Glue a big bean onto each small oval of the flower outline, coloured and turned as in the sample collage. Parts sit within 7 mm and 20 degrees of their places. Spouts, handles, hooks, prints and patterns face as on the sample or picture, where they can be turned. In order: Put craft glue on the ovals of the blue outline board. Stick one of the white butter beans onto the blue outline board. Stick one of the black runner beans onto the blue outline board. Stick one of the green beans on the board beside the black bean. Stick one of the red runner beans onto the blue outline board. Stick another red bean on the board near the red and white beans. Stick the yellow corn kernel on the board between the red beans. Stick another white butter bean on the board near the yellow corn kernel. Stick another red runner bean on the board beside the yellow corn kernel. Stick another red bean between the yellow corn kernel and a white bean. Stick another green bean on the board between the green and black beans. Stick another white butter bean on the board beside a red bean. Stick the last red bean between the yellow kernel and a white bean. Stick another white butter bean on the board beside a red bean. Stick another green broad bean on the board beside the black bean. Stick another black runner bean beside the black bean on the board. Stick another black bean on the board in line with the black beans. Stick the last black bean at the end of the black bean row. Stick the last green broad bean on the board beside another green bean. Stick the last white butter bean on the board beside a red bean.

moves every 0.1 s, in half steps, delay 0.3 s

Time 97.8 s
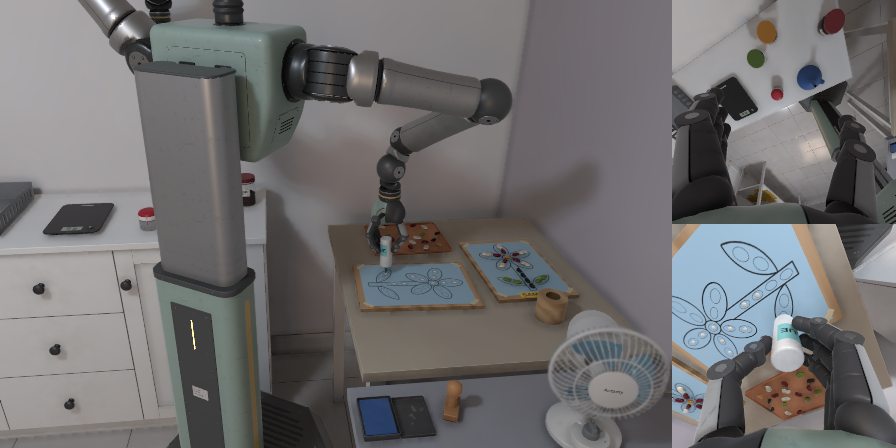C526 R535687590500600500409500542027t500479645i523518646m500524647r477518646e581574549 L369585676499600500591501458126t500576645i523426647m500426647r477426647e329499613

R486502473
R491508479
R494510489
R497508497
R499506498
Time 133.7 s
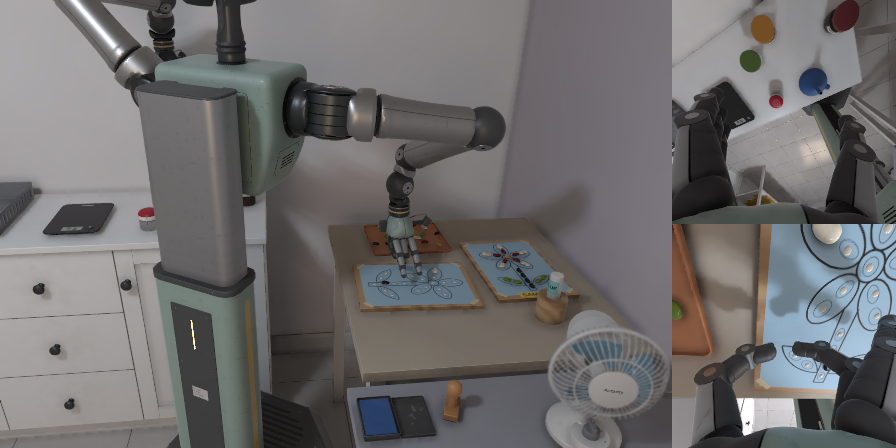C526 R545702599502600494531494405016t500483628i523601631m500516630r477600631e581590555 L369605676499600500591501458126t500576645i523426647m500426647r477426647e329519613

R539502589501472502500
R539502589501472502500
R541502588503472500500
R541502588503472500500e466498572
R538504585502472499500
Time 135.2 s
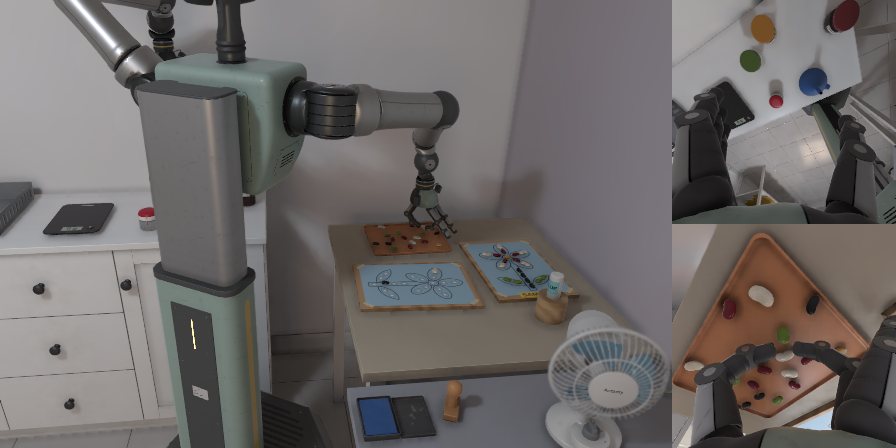C526 R572704655503600498580496440016t500483628i523602629m500516630r477602630e564591595 L369605676499600500591501458126t500576645i523426647m500426647r477426647e329519612

R500522497497498497500
R499522496497500497500
R499518496
R500512497
hold
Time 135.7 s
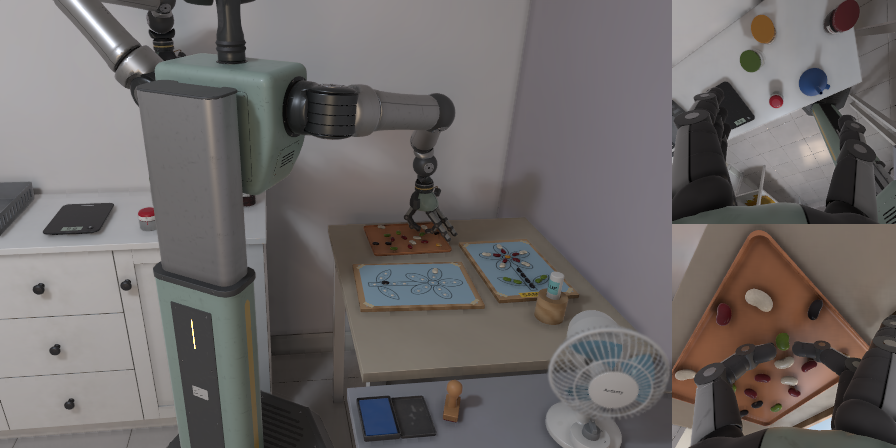C526 R572708655505600496581494441016t500483628i523602629m500516630r477602630e562593597 L369605676499600500591501458126t500576645i523426647m500426647r477426647e329519612

R500500497t500499501
Rt500501501m500498500
Rt500504501m500495500
hold
Rt500501500m500498500
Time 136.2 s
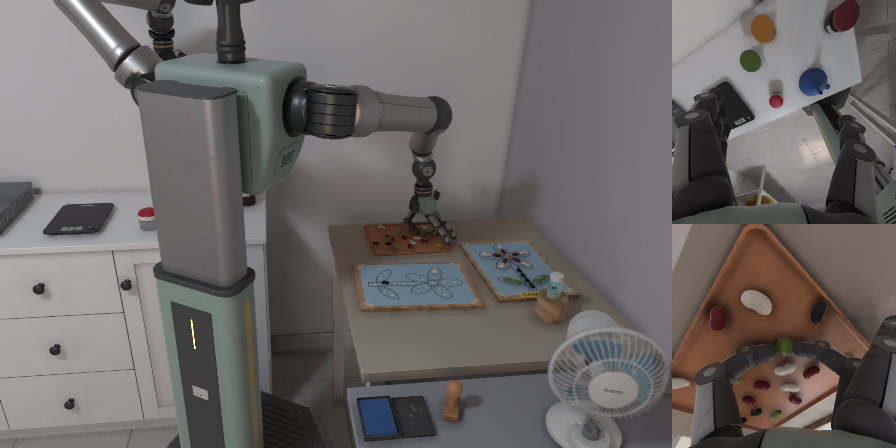C526 R572711655505600496580493441016t500483628i523602629m500516630r477602630e560595598 L369605676499600500591501458126t500576645i523426647m500426647r477426647e329519612

Rt500500499m500497498r500499501
Rt500501498i500496503m500495496r500496503
R500500497i500493506m500495497r500494505
R500492497t500503499r500494505
R500480497i500494505m500496499r500494505
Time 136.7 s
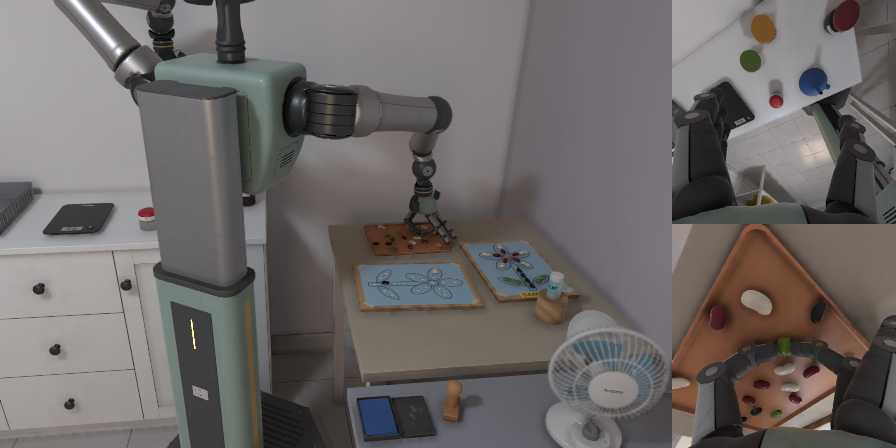C526 R572710655505600496580493441012t500484629i523602629m500514631r477602630e560595598 L369605676499600500591501458126t500576645i523426647m500426647r477426647e329519612

R496468493i500494504r500494505
R490462482500498500500r500494504
R484468464i500497502m500495498r500497502
R475474448500498497500i500495503
R466486430t500503499i500494504
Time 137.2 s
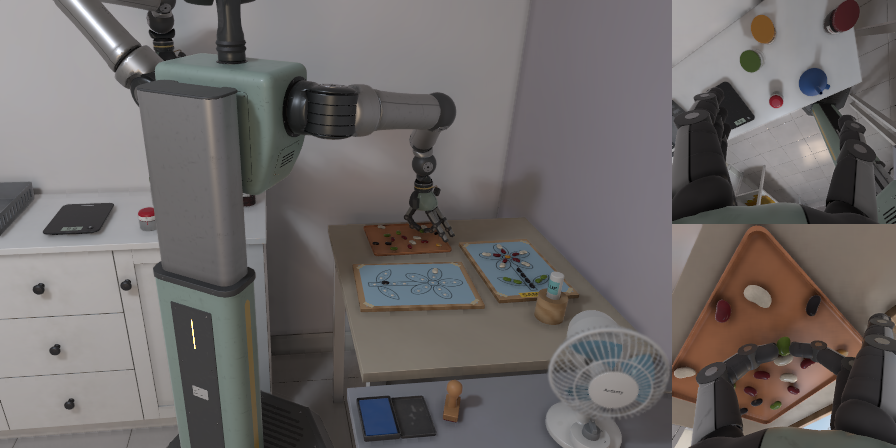C526 R572706654506600496580493441010t500485628i523593637m500513630r477593637e562592597 L369605676499600500591501458126t500576645i523426647m500426647r477426647e329519612

R457494419500496500500
R452502410
R454502409499498498500
R454502409499496498500
R452504410
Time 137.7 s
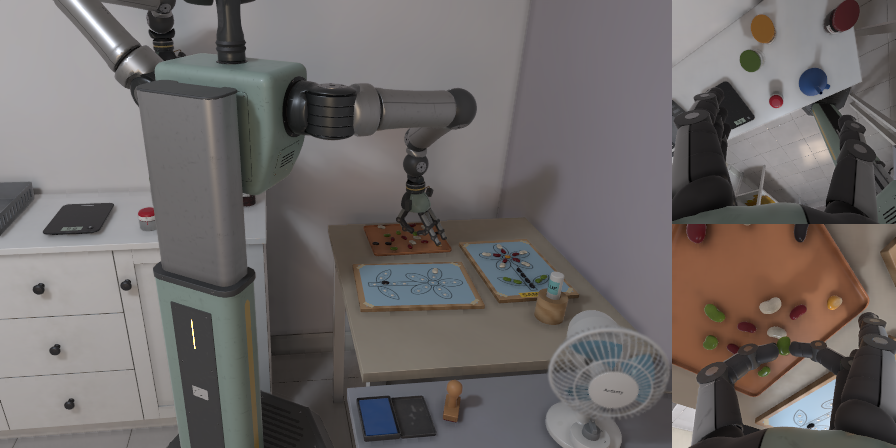C526 R562702637507600496582492443010t500485628i523586641m500513631r477588641e571587584 L369605676499600500591501458126t500576645i523426647m500426647r477426647e329519612

R452506407497498500500e515502462
R455504410497496500500e512502467
R453502411499496498500e510504468
R453504411
R460504422500498500500
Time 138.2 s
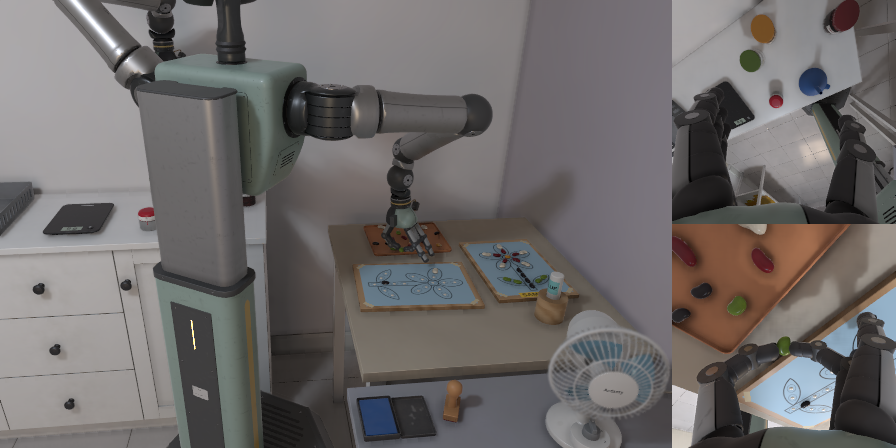C526 R548703612508600495583491445010t500486628i523585642m500513631r477588641e578587570 L369605676499600500591501458126t500576645i523426647m500426647r477426647e329519612

R468502436e505522465
R477502457498498501500e503522475
R487502475
R494500489
hold
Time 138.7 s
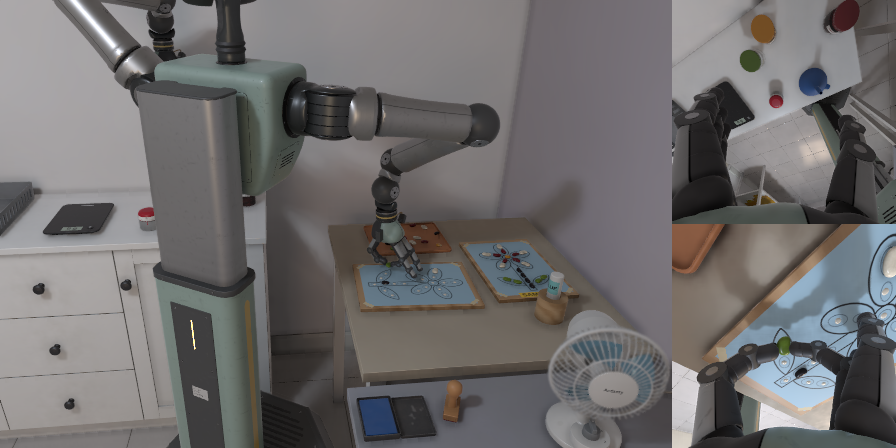C526 R537704591509599495584490447010t500486628i523585642m500513631r477588641e580590560 L369605676499600500591501458126t500576645i523426647m500426647r477426647e329519613

hold
hold
R500510497
R502522499500500497500t500502500m500494497
R502520499
R500512500m500495498r500502498
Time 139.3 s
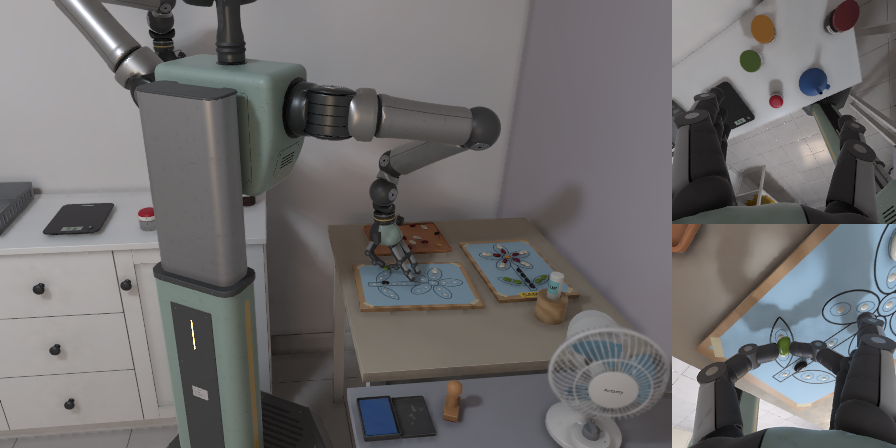C526 R536704590508599494585490448010t500486628i523585642m500513631r477588641e580592558 L369605676499600500591501458126t500576645i523426647m500426647r477426647e329519612

R499506498t500501499m500499499r500501499
Rt500500499m500501500r500501500
Rt500499499
Rm500501500
Rt500498500m500502500
